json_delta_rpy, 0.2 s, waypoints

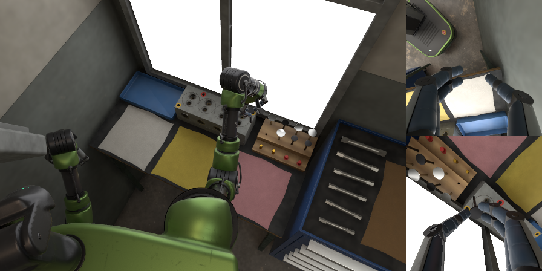R 562 -410 226, 0 -1 -100, -26 97 -1, 16, tips 0 -16 145, 12 16 146, -12 19 147. L 469 268 164, 0 0 -100, 76 64 0, 40, tips 0 29 146, 12 -28 147, -12 -28 147. Base. Camera -28 -263 1247, 44 4 -90, -6 -100 -7

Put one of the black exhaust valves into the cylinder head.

{"right": {"position": {"x": 9.0, "y": 31.0, "z": -0.8}, "rotation": {"roll": 0.6, "pitch": -0.2, "yaw": -0.5}, "grip": 0.01, "thumb": {"thumb_x": 0.0, "thumb_y": 12.9, "thumb_z": -5.0}, "index": {"index_x": 0.0, "index_y": -9.6, "index_z": -3.7}, "middle": {"middle_x": 0.0, "middle_y": -12.9, "middle_z": -4.1}}, "left": {"position": {"x": -0.4, "y": -0.6, "z": 0.3}, "rotation": {"roll": 0.1, "pitch": -0.1, "yaw": -0.1}, "thumb": {"thumb_x": 0.0, "thumb_y": -0.2, "thumb_z": 0.3}, "index": {"index_x": 0.0, "index_y": 0.2, "index_z": 0.3}, "middle": {"middle_x": 0.0, "middle_y": 0.2, "middle_z": 0.3}}, "base": {"forward": 0.0, "left": 0.3, "turn_left": 0.0}}
